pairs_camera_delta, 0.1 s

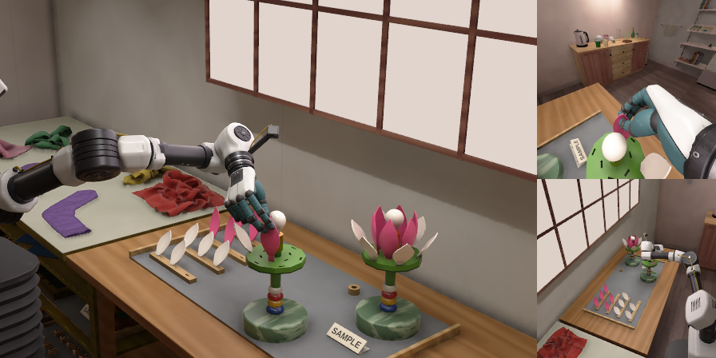R -2 98 1643, 50 86 -1, -34 18 -92, 0, tips 15 39 124, 24 53 125, 6 53 126, -10 41 61, -22 40 55. Base. Camera 915, 1 -94 -33

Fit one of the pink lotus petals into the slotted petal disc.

position x=+0 y=+8 z=+4 thumb thumb_x=+0 thumb_y=+5 thumb_z=-2 index index_x=-1 index_y=-1 index_z=-1 middle middle_x=+1 middle_y=-2 middle_z=-1 ring ring_x=+0 ring_y=+0 ring_z=+0 little little_x=+0 little_y=+0 little_z=+0 | base forward=+0 left=+0 turn_left=+0.0
